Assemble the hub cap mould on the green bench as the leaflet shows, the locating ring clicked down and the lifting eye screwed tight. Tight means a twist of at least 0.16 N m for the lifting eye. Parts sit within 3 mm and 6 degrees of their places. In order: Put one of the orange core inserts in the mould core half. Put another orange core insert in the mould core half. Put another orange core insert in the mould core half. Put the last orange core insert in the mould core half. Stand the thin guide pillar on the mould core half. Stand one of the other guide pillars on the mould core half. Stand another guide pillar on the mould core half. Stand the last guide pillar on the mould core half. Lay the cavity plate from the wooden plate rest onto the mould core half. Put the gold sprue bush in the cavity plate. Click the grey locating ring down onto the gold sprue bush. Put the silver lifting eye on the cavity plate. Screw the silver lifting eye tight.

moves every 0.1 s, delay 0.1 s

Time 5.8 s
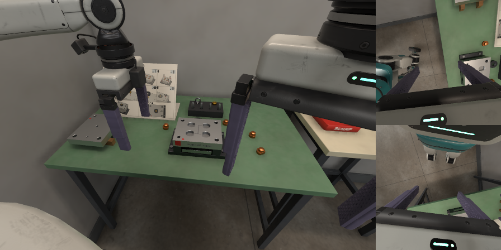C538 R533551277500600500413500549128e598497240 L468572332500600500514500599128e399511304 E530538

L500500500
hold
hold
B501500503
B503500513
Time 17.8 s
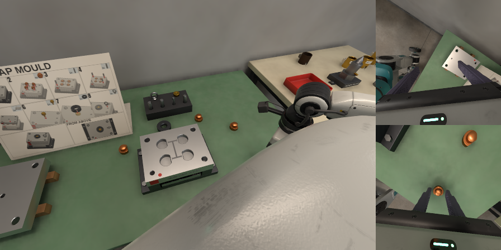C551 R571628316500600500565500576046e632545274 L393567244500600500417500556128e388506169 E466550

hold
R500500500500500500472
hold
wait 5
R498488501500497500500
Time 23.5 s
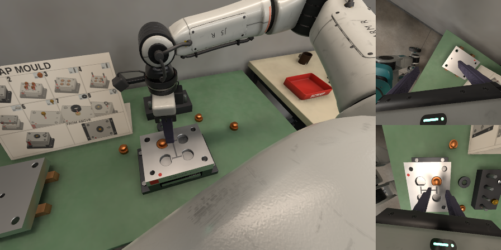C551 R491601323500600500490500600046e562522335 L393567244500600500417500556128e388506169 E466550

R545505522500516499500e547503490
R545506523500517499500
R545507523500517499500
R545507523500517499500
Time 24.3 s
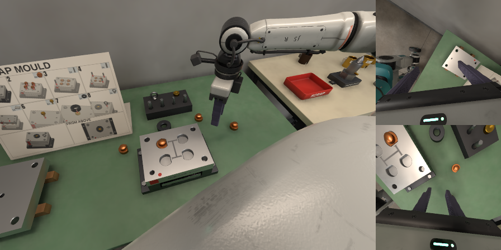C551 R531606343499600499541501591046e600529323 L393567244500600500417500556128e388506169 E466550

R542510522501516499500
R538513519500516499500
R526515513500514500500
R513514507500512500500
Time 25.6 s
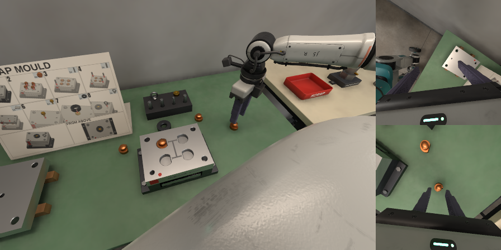C551 R550618353500600500568500573046e612535313 L393567244500600500417500556128e388506169 E466550

R500520500e497501504
R500517500e498502503
R500509500e499501502
Re501500500
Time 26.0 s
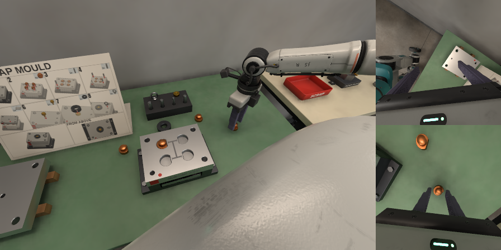C551 R550628353500600500568500573046e610536315 L393568244500600500417500556128e388506169 E466550

hold
hold
R500500500500500500460
R500500500500500500460
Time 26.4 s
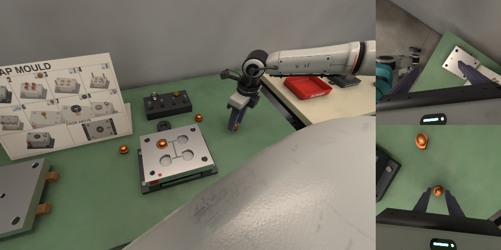C551 R550628353500600500568500573046e610536315 L393567244500600500417500556128e388506169 E466550

R500500500500500500460
R500500500500500500466
hold
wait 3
R499487498500499500500
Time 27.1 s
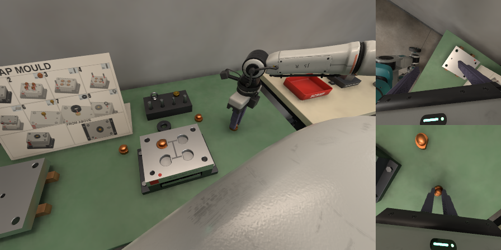C551 R550628353500600500568500573023e610536315 L393567244500600500417500556128e388506169 E466550

R497474494500498500500
R492465485500497500500
R486462475499496500500
R479465469499496500500
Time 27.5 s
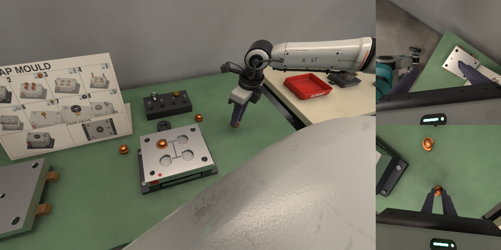C551 R549619350500600500566500575023e612535313 L393567244500600500417500556128e388506169 E466550

R472472466499496500500
R465479467500495500500e483489515
R460484468500495500500e475485522
R458488469499496500500e466485526
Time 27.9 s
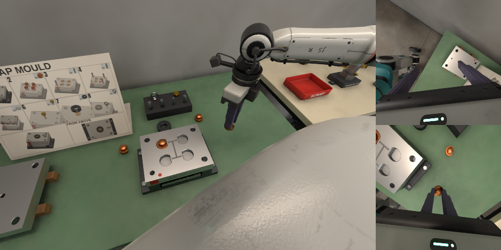C551 R537606336500600500561500579023e609532316 L393567244500600500417500556128e388506169 E466550

R457492470499497500500e462484526
R455496471499497501500
R454497472500497501500
R454498473500496501500
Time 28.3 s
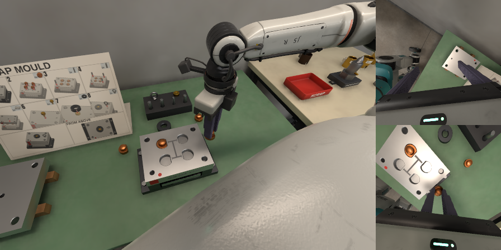C551 R518602322501600500557500582023e592525327 L393567244500600500417500556128e388506169 E466550

R454499473499496501500
R454500474499497501500e443490511
R457500476500497500500
R466499481500497501500
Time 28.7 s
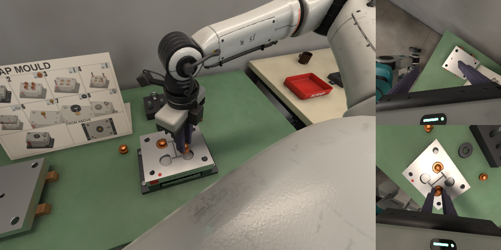C551 R498601310501600500552500585023e567520334 L393567244500600500417500556128e388506169 E466550

R478499487
R489500495500499501500
R497500499
hold
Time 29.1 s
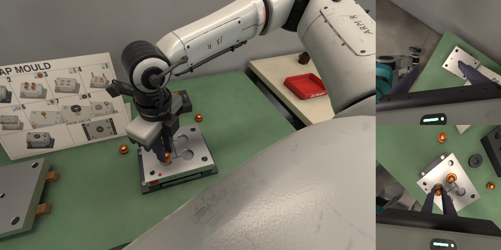C551 R487602304500600500549500587023e554519335 L393567244500600500417500556128e388506169 E466550

R500499500
hold
hold
hold
R500505500
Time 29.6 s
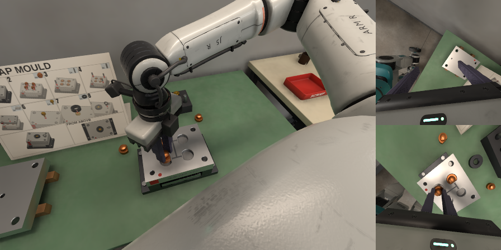C551 R487602304500600500549500587023e554519335 L393567244500600500417500556128e388506169 E466550

R500510501
R500511501
R500510500
R500511500500501500500
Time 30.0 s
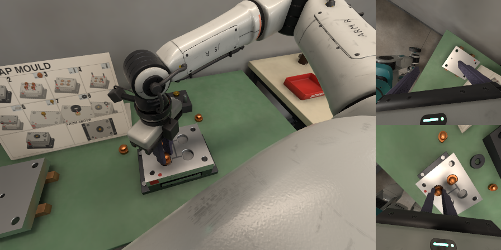C551 R487606304500600500549500587023e553521335 L393567244500600500417500556128e388506169 E466550

R500511500
R500507500
hold
hold
hold
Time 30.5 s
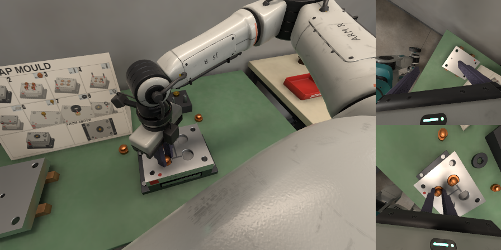C551 R487609304500600500550500587023e552523336 L393567244500600500417500556128e388506169 E466550

R500501500500500500524
R500500500
hold
hold
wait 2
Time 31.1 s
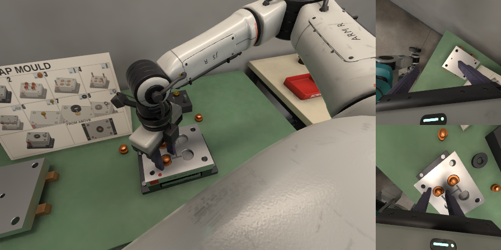C551 R487609304500600500550500587047e552523336 L393567244500600500417500556128e388506169 E466550

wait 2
R500490501
R501481504
R507481516
R515488531e527495498
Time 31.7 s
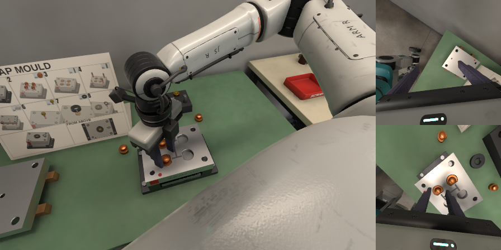C551 R487605305500600500550500587047e554521336 L393567244500600500417500556128e388506169 E466550

R519496541e533500498
R521503544e532507498
R521507545e529508497
R521507545e525507496
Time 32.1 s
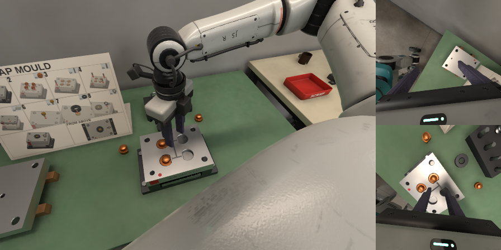C551 R495602321500600500550500587047e567522335 L393567244500600500417500556128e388506169 E466550

R521507546e522507496
R521507546e519505496
R521508545
R521508544
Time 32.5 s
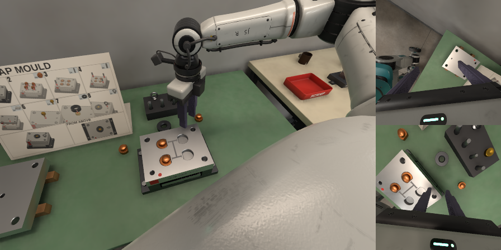C551 R504605342500600499550501587047e577525333 L393567244500600500417500556128e388506169 E466550

R520510543
R518513539
R513515527
R507514515
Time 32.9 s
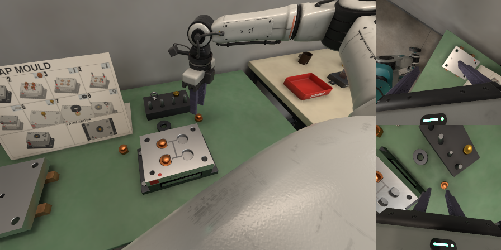C551 R513610361500600499550501587047e580528333 L393567244500600500417500556128e388506169 E466550

R502509506
hold
R500500500
hold
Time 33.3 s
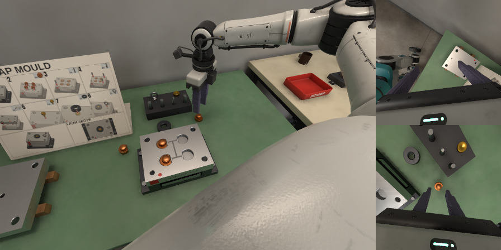C551 R514614365500600500550500587047e580530333 L393567244500600500417500556128e388506169 E466550

hold
hold
R499509501
R499519501500500501500
R499524501
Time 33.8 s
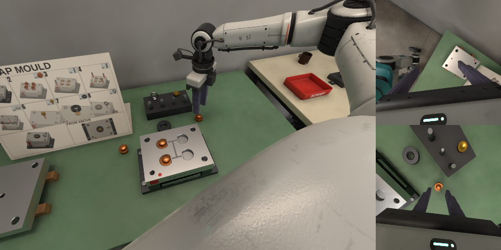C551 R514617365500600500550500587047e580530333 L393567244500600500417500556128e388506169 E466550

R500523501
R500519500
R500516500
R500509500
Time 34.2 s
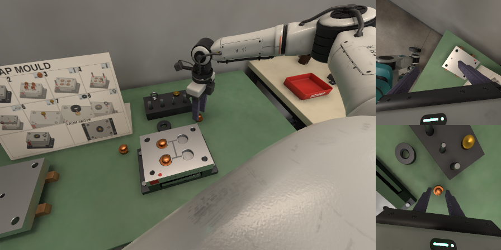C551 R514626365500600500550500587047e578534334 L393567244500600500417500556128e388506169 E466550

R500503500
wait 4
R500499500500500500460
R500500500500500500460
R500500500500500500460
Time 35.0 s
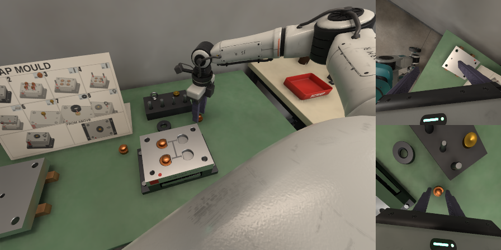C551 R514628365499600500550500587047e578535334 L393567244500600500417500556128e388506169 E466550

hold
hold
R500500500500500500468
hold
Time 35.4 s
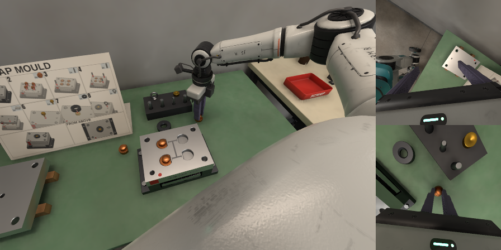C551 R514628365499600500550500587023e578535334 L393567244500600500417500556128e388506169 E466550

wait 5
R500492500500494500500
R500484499500487500500e502490499
R499478498500479500500
R499476497500472500500
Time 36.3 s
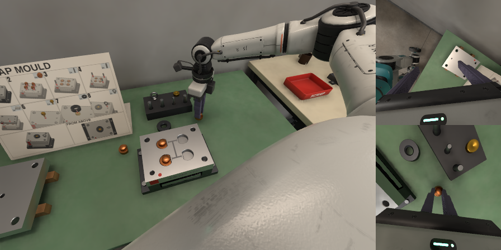C551 R514623365499600500537500593023e579533333 L393567244500600500417500556128e388506169 E466550

R499476494500469500500
R499478492500469500500
R498480490500469500500
R497480488500469500500
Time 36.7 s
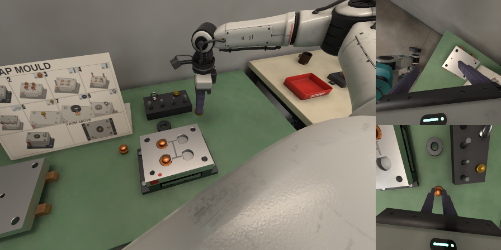C551 R514614362499600500497500600023e581530332 L393567244500600500417500556128e388506169 E466550

R497482485500468499500
R496483484500468500500
R496485482499469500500e503492498
R496486479499469500500
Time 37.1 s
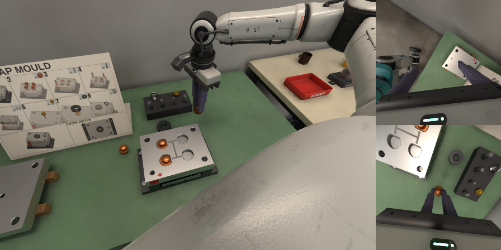C551 R512606355499600500445499584023e583528332 L393567244500600500417500556128e388506169 E466550

R495487476500469500500
R495489475500469500500
R494490473499469499500
R493491471499469499500
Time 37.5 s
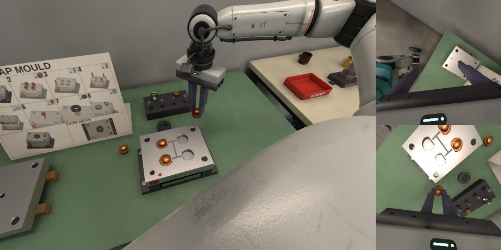C551 R510600345499600500413499549023e584526331 L393567244500600500417500556128e388506169 E466550

R493493468500469500500
R493494466500469500500e496494501
R493495464500469500500e491494502
R492496463499469500500e490496503
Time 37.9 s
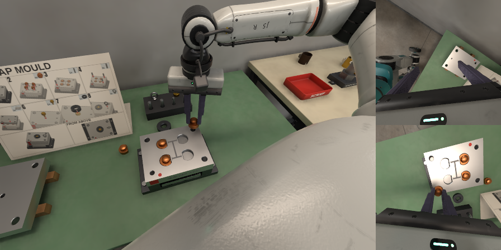C551 R507597330500600501400500502023e582524331 L393567244500600500417500556128e388506169 E466550

R492499461499469500500e487495503
R492502462499469500500
R494506469500469500500
R495509479500471500500
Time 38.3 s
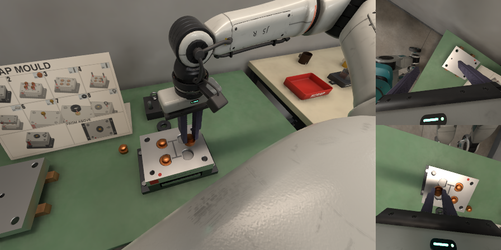C551 R504597314500600500411500455023e577522333 L393567244500600500417500556128e388506169 E466550

R497509488499478500500
R499507495499485500500
R500504499500492500500
R500501500
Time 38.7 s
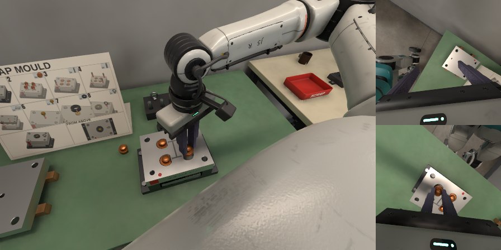C551 R503601309500600500427500431023e573524334 L393567244500600500417500556128e388506169 E466550

R500500500
hold
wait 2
R500505500
R500510500500501499500
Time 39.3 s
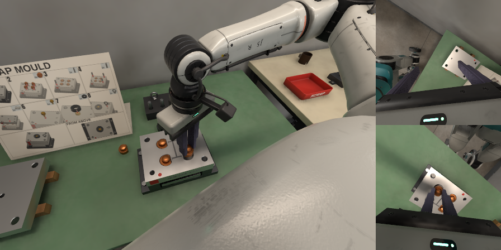C551 R503601309500600500429500430023e573524334 L393567244500600500417500556128e388506169 E466550

R500511499
R500510499
R500511500
R501512500
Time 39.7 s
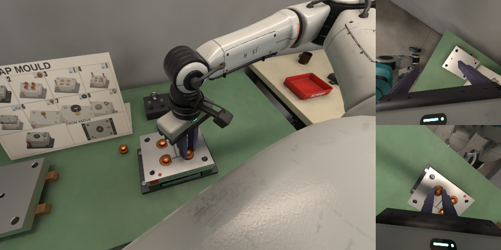C551 R503606309501600500428501430023e572526335 L393567244500600500417500556128e388506169 E466550

R500507500
hold
hold
R500501500499500500524
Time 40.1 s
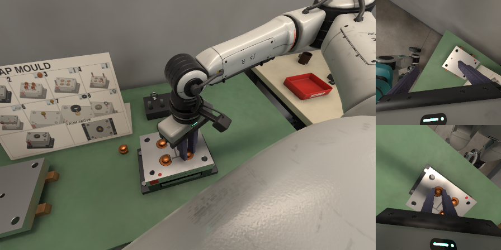C551 R503609309501600500428501430023e571528335 L393567244500600500417500556128e388506169 E466550

hold
R500500500
hold
hold
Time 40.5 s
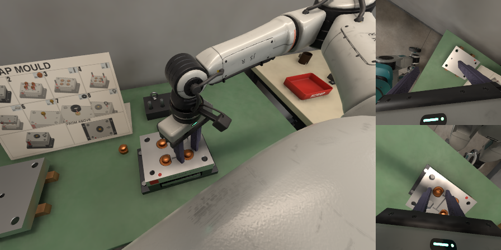C551 R503609309501600499428500430047e572528335 L393567244500600500417500556128e388506169 E466550

hold
R500500500
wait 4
R500500499
hold
hold
hold
R500491500500502500500e501492499
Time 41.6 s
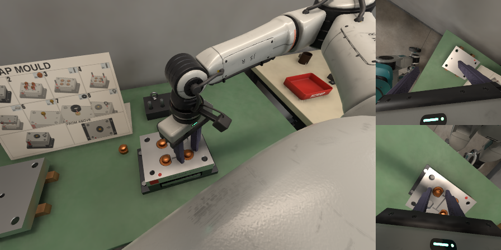C551 R503609309501600499428500430047e572528335 L393567244500600500417500556128e388506169 E466550

R498482501500506500500
R486480504501515500500
R472484509501523500500
R459491512500524500500
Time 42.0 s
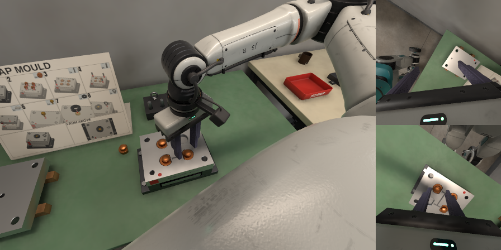C551 R500603309501600500421500439047e570524335 L393567244500600500417500556128e388506169 E466550

R451496514500522500500
R449500515500522500500
R449502515500523501500e455499497
R448504516501522501500e455500494
